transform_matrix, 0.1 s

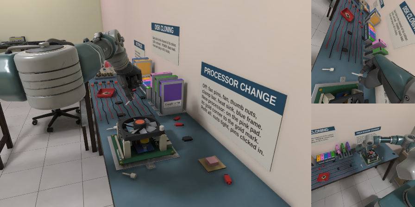R 572 -16 136, 16 -19 -97, 52 85 -8, 1, tips 15 34 124, 16 56 126, 7 45 64, -10 42 57, -22 42 52. Base. Camera 371 -772 429, 34 86 -38, 93 -37 -1
matrix: -0.837 0.524 0.158 0.572 0.494 0.848 -0.191 -0.016 -0.234 -0.082 -0.969 0.136; gripper: 0.001; thumb: 0.015 0.034 0.124; index: 0.016 0.056 0.126; middle: 0.007 0.045 0.064; ring: -0.010 0.042 0.057; little: -0.022 0.042 0.052
base: 0.000 0.000 0.000

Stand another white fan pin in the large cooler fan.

matrix: -0.731 0.586 0.349 0.584 0.484 0.807 -0.339 -0.039 -0.480 -0.079 -0.874 0.147; gripper: 0.000; thumb: 0.016 0.047 0.120; index: 0.018 0.044 0.121; middle: 0.007 0.045 0.063; ring: -0.010 0.043 0.056; little: -0.022 0.041 0.051
